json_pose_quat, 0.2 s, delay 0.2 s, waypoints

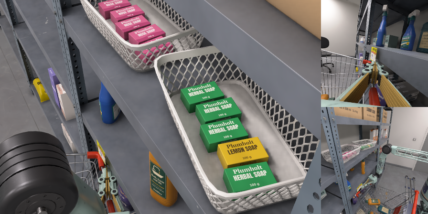R 889 243 290, 36 93 -7, 93 -36 0, 0. Camera 667 -500 1308, 35 63 -69, 88 -48 0
{"arm": {"position": [0.889, 0.243, 0.290], "rotation": [0.386, -0.603, -0.412, -0.563], "gripper": 0.000}}

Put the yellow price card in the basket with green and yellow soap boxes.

{"arm": {"position": [0.886, 0.239, 0.291], "rotation": [0.378, -0.611, -0.409, -0.563]}}
